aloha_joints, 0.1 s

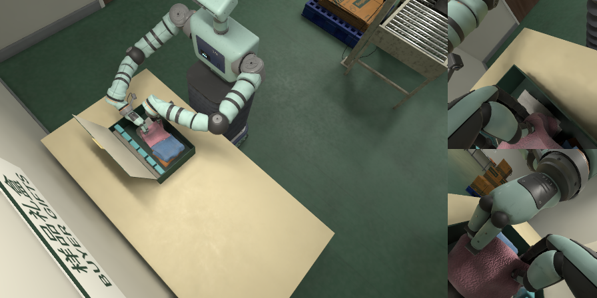R joints 64 29 -39 71 120 -78 -33, 557 -3 126, 1 30 -95, 0 95 30, 3, tips 14 35 102, 15 52 106, 3 49 105. L joints 87 34 -73 88 116 -82 2, 480 -2 126, 0 30 -95, 1 95 30, 5, tips 13 -31 104, 16 -47 104, 3 -49 105. Torso joints 238. Base. Camera 782 624 1257, -34 -23 -91, -68 73 7
[1.519, 0.601, -1.270, 1.529, 2.017, -1.429, 0.034, 0.06, 0.013, -0.031, 0.104, 0.016, -0.047, 0.104, 0.003, -0.049, 0.105, 1.112, 0.503, -0.681, 1.233, 2.091, -1.359, -0.585, 0.03, 0.014, 0.035, 0.102, 0.015, 0.052, 0.106, 0.003, 0.049, 0.105, 0.238, 0.000, 0.000, 0.000]

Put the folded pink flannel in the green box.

[1.519, 0.570, -1.282, 1.507, 1.998, -1.425, 0.041, 0.00, 0.016, -0.056, 0.091, 0.017, -0.032, 0.097, 0.004, -0.041, 0.101, 1.088, 0.508, -0.667, 1.225, 2.105, -1.363, -0.617, 0.00, 0.016, 0.056, 0.092, 0.017, 0.032, 0.097, 0.004, 0.041, 0.101, 0.238, 0.000, 0.000, 0.000]
